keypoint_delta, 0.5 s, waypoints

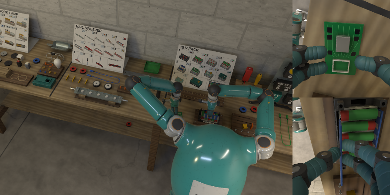R 497 1375 1050, 13 99 1, 23 -4 97, 0, tips 0 -9 145, 12 8 146, -12 7 147. L 262 1427 1102, 1 100 0, -5 0 100, 33, tips 0 25 129, 12 -25 131, -12 -25 130. Base. Camera 1485, 5 76 65, 100 -6 0

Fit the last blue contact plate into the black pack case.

R497509499499499501498499501t500508497i500495498m500493497 L501500500499500495499500504t500501500i500500500m500500500 B500500500
